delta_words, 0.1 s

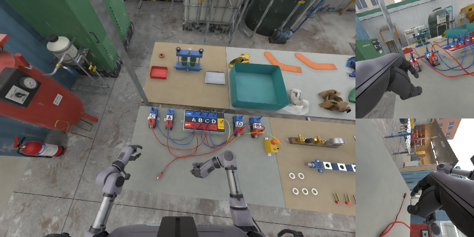R 95 803 -17, -74 64 21, -47 -26 -84, 13, tips 15 27 125, 22 66 126, 5 44 74, -11 40 66, -27 38 60. L -240 778 82, 40 89 23, -6 28 -96, 12, tips 15 -27 125, 22 -65 125, 5 -44 74, -11 -40 66, -27 -38 60. Base. Head 0 69. Camera 893, 0 93 36, 100 0 0

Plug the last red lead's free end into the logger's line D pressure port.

R left 2 down 2 near 1 tipaway 1 ccw 2 tipright 1t500499500i500500500m500500500r500500500l500500499 L right 0 tipaway 0t500500500i500501500m500500500r500500500l500500500 B500500500
